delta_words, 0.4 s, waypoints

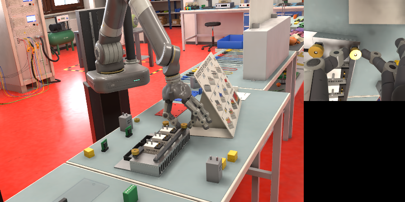R 80 528 1187, 15 99 -6, 93 -16 -34, 24, tips 0 -23 174, 30 96 176, 0 24 177, -30 96 176. Base. Camera 606, -3 34 94, 100 8 0

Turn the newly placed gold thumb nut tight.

R right 1 ccw 5 close 20t500530486i500510495m500453474r500511494 B500500500
